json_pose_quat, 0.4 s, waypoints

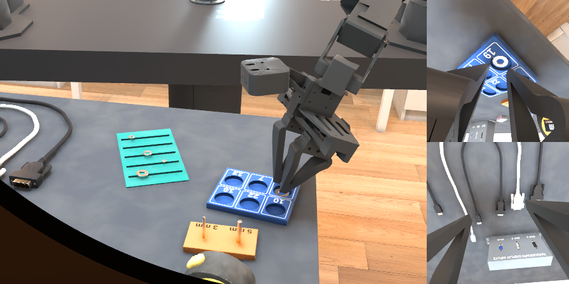R 481 -338 181, -2 2 -100, 1 100 2, 66. L 555 100 26, 9 -38 -92, 97 24 0, 21. Camera 1110 1 396, -87 2 -49, 0 100 3
{"right": {"position": [0.481, -0.338, 0.181], "rotation": [0.008, -0.003, -1.000, -0.011], "gripper": 0.066}, "left": {"position": [0.555, 0.100, 0.026], "rotation": [0.154, 0.604, 0.772, -0.124], "gripper": 0.021}}

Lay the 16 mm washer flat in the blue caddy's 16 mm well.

{"left": {"position": [0.559, 0.092, 0.044], "rotation": [0.179, 0.590, 0.777, -0.128], "gripper": 0.024}}
